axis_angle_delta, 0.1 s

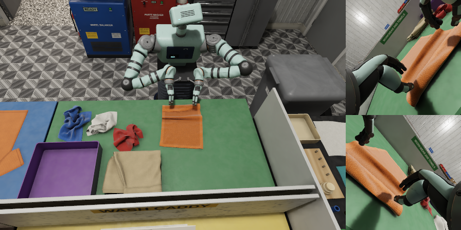R 443 -75 867, 33 -3 -94, 94 0 33, 24, tips 12 21 104, 18 58 106, 4 58 105. L 449 86 860, 38 -4 -92, -90 21 -38, 36, tips 12 -15 104, 18 -64 105, 4 -64 105. Base. Camera 1321 -165 1953, -58 7 -81, 6 100 5

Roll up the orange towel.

right position: -0.1 0.1 0.5; rotation: -0.09 -1.00 0.02 1.1; gripper: 2.9; thumb: 0.0 -0.2 0.0; index: 0.0 0.2 0.0; middle: 0.0 0.2 0.0
left position: 0.0 0.0 0.8; rotation: -0.24 0.97 -0.01 0.8; gripper: 3.6; thumb: 0.0 0.1 0.0; index: 0.0 -0.1 0.0; middle: 0.0 0.0 0.0
base: 0.0 0.0 0.0
